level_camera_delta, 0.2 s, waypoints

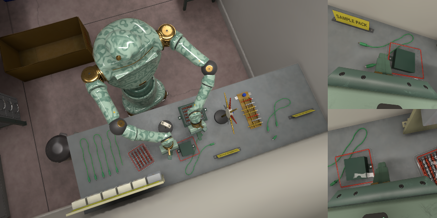R 57 1365 -36, 17 89 -43, -93 0 -37, 0. L 253 1364 65, 27 68 -68, -93 -1 -37, 0. Base. Camera 1463, 1 98 19, 100 -1 0

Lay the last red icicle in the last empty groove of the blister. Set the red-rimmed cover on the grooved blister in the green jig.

R508520495500499500500 L506521487 B500500500
